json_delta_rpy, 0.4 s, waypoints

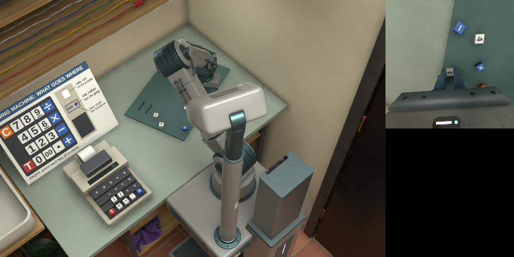R 458 -219 28, 0 0 -100, 78 62 0, 17. Base. Camera -530 623 1674, 45 -35 -82, -65 -76 -3

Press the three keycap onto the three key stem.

{"arm": {"position": {"x": -2.3, "y": 4.6, "z": 13.9}, "rotation": {"roll": 0.0, "pitch": 0.0, "yaw": 1.2}, "grip": 0.08}, "base": {"forward": 0.0, "left": 0.1, "turn_left": 0.0}}
